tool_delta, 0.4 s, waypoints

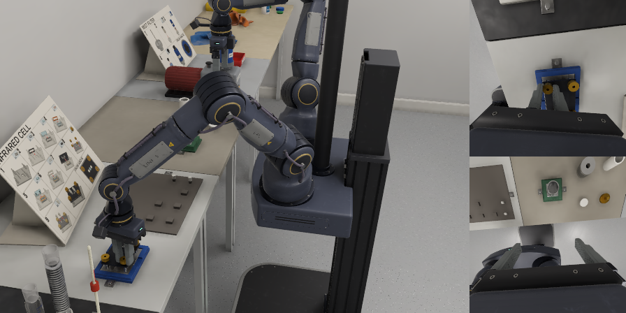R -39 586 1602, 0 100 0, 20 0 98, 110. L -265 853 975, 0 100 0, -92 0 39, 19. Base. Camera 900, 1 50 87, 100 -1 0

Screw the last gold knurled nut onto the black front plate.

R500500500500500500500 L501498501500500602510 B500500500
